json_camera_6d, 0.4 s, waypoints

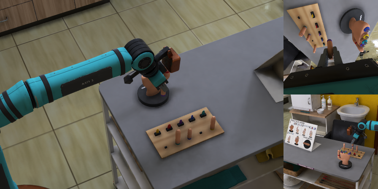R 78 -31 1720, 40 44 80, -48 -65 59, 17. Camera 1480, -4 -66 -75
{"arm": {"position": [0.078, -0.031, 1.720], "rotation": [-0.785, 0.617, 0.048, -0.475, -0.650, 0.593], "gripper": 0.017}}

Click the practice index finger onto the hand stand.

{"arm": {"position": [0.072, -0.139, 1.765], "rotation": [-0.765, 0.643, 0.027, -0.514, -0.636, 0.576], "gripper": 0.000}}
